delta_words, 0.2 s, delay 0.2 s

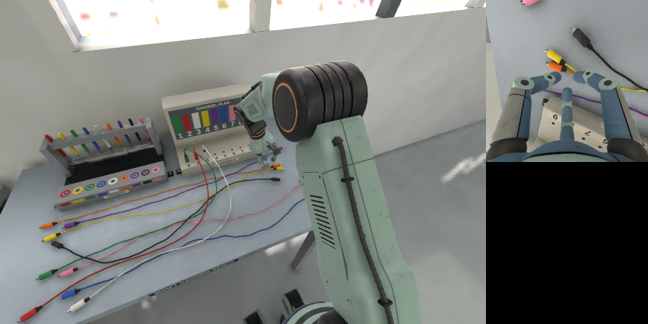R 101 576 552, 33 94 5, -94 34 -11, 24, tips 0 -19 146, 17 10 146, -17 10 146. Base. Camera 631, 0 73 69, 100 0 0

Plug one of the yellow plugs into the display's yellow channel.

R left 5 up 5 tipnear 1 tipleft 4 close 3t500502500i500499500m501499500 B500500500
